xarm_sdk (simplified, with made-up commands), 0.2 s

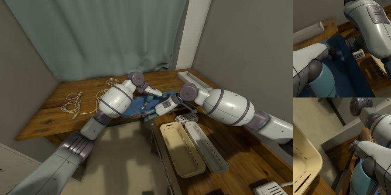R 636 -158 100, 38 7 -92, -20 98 -1, 119, tips 15 -44 129, 30 159 130, 2 160 131. L 706 -152 109, -21 -5 -98, -17 99 -2, 119, tips 22 44 131, 30 -160 131, 5 -156 136. Base. Head -9 40. Camera 230 -13 610, 76 -11 -64, -15 -99 0
right.set_servo_cartesian([635.7, -157.6, 100.3, -179.2, 22.8, -168.1])
right.set_gripper_position(850)
right.move_thumb(15.2, -44.4, 129.2)
right.move_index(29.8, 159.5, 130.3)
right.move_middle(2.2, 160.3, 131.2)
left.set_servo_cartesian([706.4, -152.2, 109.1, -179.0, -12.2, -170.6])
left.set_gripper_position(850)
left.move_thumb(21.6, 43.6, 130.8)
left.move_index(30.0, -160.0, 130.7)
left.move_middle(5.0, -155.6, 136.4)
base.move(0.0, 0.0, 0.0)
head.move(-8.5, 40.0)

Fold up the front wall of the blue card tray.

right.set_servo_cartesian([624.9, -158.6, 94.8, -178.8, 24.1, -167.4])
right.move_thumb(17.8, -45.9, 128.2)
right.move_index(29.9, 159.6, 131.0)
right.move_middle(5.5, 160.2, 131.2)
left.set_servo_cartesian([737.5, -147.5, 136.6, -180.0, -8.9, -170.3])
left.move_thumb(21.7, 44.1, 129.8)
left.move_index(30.0, -160.0, 130.8)
left.move_middle(5.6, -155.6, 134.9)
base.move(-0.1, 0.1, 0.0)
